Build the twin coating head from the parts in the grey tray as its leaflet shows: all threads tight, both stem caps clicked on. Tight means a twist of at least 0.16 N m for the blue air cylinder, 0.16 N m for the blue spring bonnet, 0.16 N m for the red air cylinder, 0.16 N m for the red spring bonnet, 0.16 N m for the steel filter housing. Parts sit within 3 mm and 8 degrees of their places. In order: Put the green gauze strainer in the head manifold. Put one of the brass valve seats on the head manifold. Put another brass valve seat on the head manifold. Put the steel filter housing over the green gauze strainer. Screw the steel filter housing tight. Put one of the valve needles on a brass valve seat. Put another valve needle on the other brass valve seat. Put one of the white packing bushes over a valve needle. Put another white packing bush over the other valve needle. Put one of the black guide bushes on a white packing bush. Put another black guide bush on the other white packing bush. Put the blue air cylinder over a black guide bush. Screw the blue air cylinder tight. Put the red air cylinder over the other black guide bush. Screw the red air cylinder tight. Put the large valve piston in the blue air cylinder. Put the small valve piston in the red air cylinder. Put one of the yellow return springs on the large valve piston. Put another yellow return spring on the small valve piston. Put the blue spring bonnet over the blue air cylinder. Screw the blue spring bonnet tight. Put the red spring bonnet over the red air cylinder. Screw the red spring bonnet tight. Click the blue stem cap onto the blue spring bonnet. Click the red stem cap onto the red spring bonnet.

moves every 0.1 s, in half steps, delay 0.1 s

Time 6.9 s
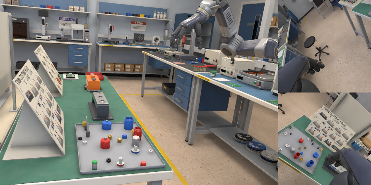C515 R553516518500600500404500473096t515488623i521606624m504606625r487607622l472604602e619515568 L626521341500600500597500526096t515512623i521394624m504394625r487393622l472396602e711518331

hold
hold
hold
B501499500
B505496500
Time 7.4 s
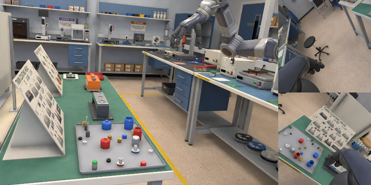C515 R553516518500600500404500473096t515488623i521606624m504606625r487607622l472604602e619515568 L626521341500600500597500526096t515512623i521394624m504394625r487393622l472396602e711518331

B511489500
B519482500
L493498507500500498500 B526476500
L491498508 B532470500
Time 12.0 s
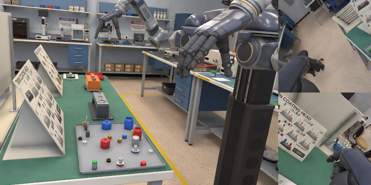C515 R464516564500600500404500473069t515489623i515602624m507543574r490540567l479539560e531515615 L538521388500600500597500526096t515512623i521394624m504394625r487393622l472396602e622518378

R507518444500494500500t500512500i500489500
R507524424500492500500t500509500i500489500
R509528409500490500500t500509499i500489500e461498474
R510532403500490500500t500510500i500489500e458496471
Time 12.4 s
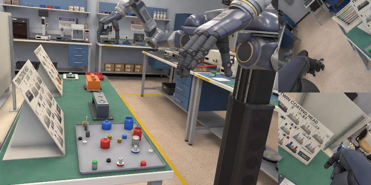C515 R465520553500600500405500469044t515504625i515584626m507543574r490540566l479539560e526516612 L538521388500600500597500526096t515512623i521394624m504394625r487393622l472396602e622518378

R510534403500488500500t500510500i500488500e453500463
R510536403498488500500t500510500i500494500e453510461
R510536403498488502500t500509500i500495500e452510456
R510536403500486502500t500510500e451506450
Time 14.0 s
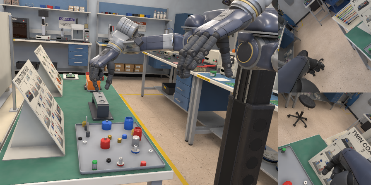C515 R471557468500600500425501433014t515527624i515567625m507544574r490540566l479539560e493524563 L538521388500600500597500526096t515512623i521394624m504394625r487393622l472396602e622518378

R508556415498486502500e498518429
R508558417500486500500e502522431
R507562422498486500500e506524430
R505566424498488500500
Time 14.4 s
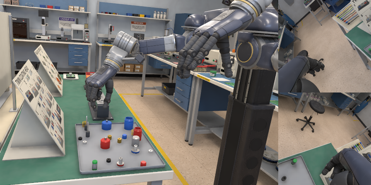C515 R473569449500600501433501426014t515527624i515567625m507544574r490540566l479539560e493528547 L538521388500600500597500526096t515512623i521394624m504394625r487393622l472396602e623518378

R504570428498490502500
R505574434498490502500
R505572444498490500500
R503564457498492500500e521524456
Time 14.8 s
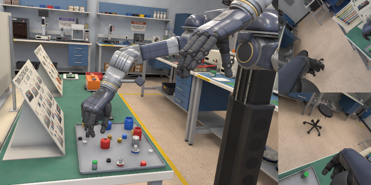C515 R474585433500600501440501420014t515527624i515567625m507544574r490540566l479539560e496534532 L538521388500600500597500526096t515512623i521394624m504394625r487393622l472396602e623518378

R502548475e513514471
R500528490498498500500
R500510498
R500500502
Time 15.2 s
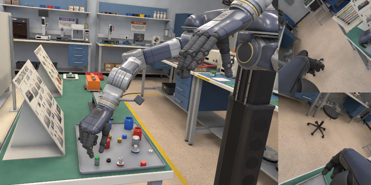C515 R474596426500600501443501418014t515527624i515567625m507544574r490540566l479539560e499538525 L538521388500600500597500526096t515512623i521394624m504394625r487393622l472396602e622518378

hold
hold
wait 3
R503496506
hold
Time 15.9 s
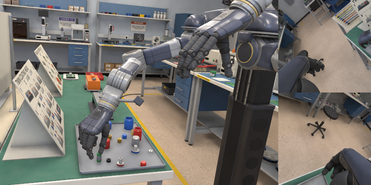C515 R474596425500600500443500418014t515527624i515567625m507544574r490540566l479539560e499538525 L538521388500600500597500526096t515512623i521394624m504394625r487393622l472396602e622518378

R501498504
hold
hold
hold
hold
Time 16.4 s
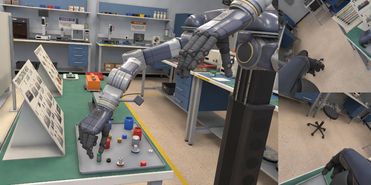C515 R474596426500600500443500418014t515527624i515567625m507544574r490540566l479539560e499538526 L538521388500600500597500526096t515512623i521394624m504394625r487393622l472396602e622518378

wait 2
R503498504
R502498514
R503496528
R504496548
R505496562
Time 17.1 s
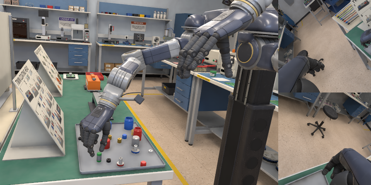C515 R474596429500600500444500417014t515527624i515567625m507544574r490540566l479539560e498538529 L538521387500600500597500526096t515512623i521394624m504394625r487393622l472396602e622518378

R506500556
R504502536
R505502517
Re498494502
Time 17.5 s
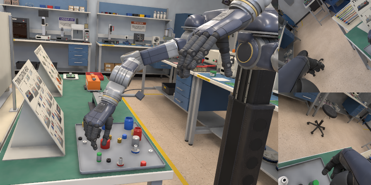C515 R475596439500600500443500418014t515527624i515567625m507544574r490540566l479539560e497541539 L538521388500600500597500526096t515512623i521394624m504394625r487393622l472396602e622518378

hold
hold
R498506502
R498516502
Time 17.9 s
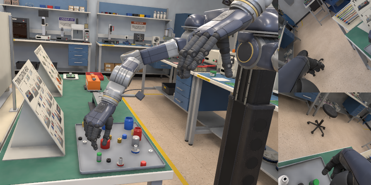C515 R475596439500600500443500418014t515527624i515567625m507544574r490540566l479539560e497540540 L538521387500600500596500526096t515512623i521394624m504394625r487393622l472396602e623518378

R498528502
R498534502
R500530502
R502520502
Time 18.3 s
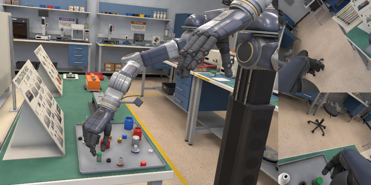C515 R474603439500600500444500417014t515527624i515567625m507544574r490540566l479539560e498543539 L538521388500600500597500526096t515512623i521394624m504394625r487393622l472396602e623518378

R500508502
hold
R503500504
Rt500505500i500497500
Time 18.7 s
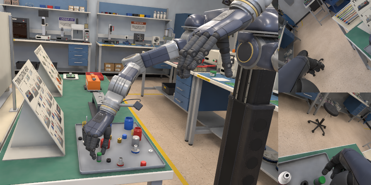C515 R474605439500600500444500417014t515527624i515567625m507544574r490540566l479539560e499544539 L538521388500600500597500526096t515512623i521394624m504394625r487393622l472396602e623518378

Rt500506500i500496500
hold
Rt500504500i501496500
Rt500504500i501496500
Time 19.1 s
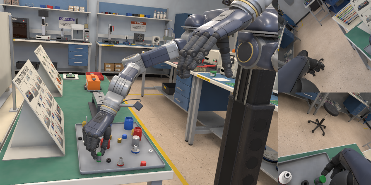C515 R475605439500600500443500418007t515532624i515563625m507544574r490540566l479539560e499544539 L538521388500600500597500526096t515512623i521394624m504394625r487393622l472396602e623518378

Rt500504500
Rt500501500i500499500
Rt500504498i500495498m500499499r500500499l500500499
R500498502t501509497i501491497m500500497r500500497l500500497
Rt501511496i502490496
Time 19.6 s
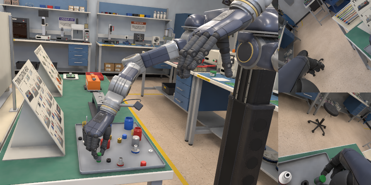C515 R475605439500600500443500418004t515534625i516561625m507544574r490540566l479539560e499544539 L538521388500600500597500526096t515512623i521394624m504394625r487393622l472396602e623518378

Ri502491497m500500497r500500497l501500497
Rm500500497r500500497l501501498
Rm500500497l501501498
Ri501490497m500500497r500500497l500500498
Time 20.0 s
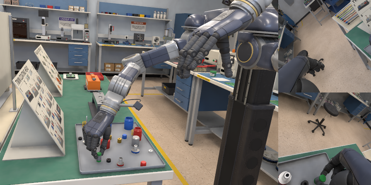C515 R474605439500600500443500417002t516535624i516560625m507544570r491540562l479540556e499544539 L538521388500600500597500526096t515512623i521394624m504394625r487393622l472396602e623518378

hold
R502496502m500500497r499500497l500500498
R502486502
R501472506500504500500m500500497r500501498l500501498e492484503
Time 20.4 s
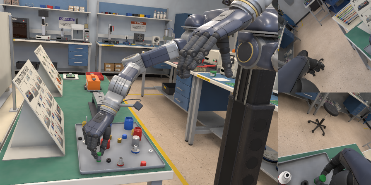C515 R474604439500600500443500418002t516535624i516560625m507544567r490540559l479540554e499544539 L538521388500600500597500526096t515512623i521394624m504394625r487393622l472396602e623518378

R499452520500510500500t500506498i500494498m500500497e489480518
R497436539500516500500t500503499i500496499m500501499r500502499e487478533
R493436564500520500500m500500501r499502500e489480553
R490444585500524500500t501505499i501495499l500500501e493484566
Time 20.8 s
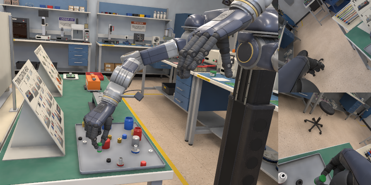C515 R474595443500600500438500422003t515534624i516561625m507544563r490541557l479541552e497541543 L538521387500600500597500526096t515512623i521394624m504394625r487393622l472396602e623518378

R490454595500528500500t501507498i501493498e499490575
R489462599500528500500t501508498i501492498m500501499r500500499l500501500e505494574
R489470601502528500500t500509497i501491497l500501499e511498573
R489474601502530500500t501510497i502490497r500501499e514496571
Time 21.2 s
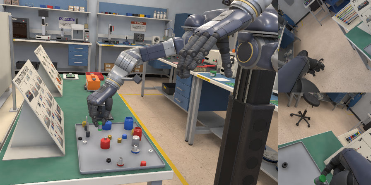C515 R471585462500600499424499435003t515535624i516561625m507544564r490542557l478541552e496538559 L538521388500600500597500526096t515512623i521394624m504394625r487393622l472396602e623518378

R489480603502532500500r500501499e520500570
R488482606502532500500m499500499e524502569
R488484606500532498500e530504568
R488486606500534498500e534504565
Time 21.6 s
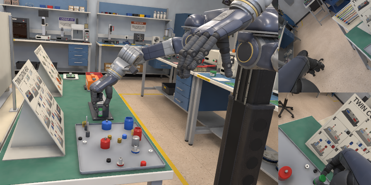C515 R469580484499600500411499455003t515535624i516560625m507545563r490543556l478542551e501539575 L538521388500600500597500526096t515512623i521394624m504394625r487393622l472396602e623518378

R487490604502534500500e535502561
R487490604502532500500e536498559
R487492604500532500500e542500558
R488494606500532500500t501508498i501492498l500500499e546500555
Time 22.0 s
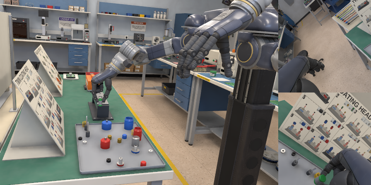C515 R466577507500600500402500478003t515535624i516560625m506545563r490543556l478542551e509539589 L538521388500600500597500526096t515512623i521394624m504394625r487393622l472396602e623518378

R490496605502532500500t501504499i500496499l501500500e547500551
R490498605502532500500t501503500i500497499m500499502r500499501l501499501e549502546
R489500603500530500500i500496499m500499503r500499502l501499502e550502542
R487502604500528500500r500499502e551502538
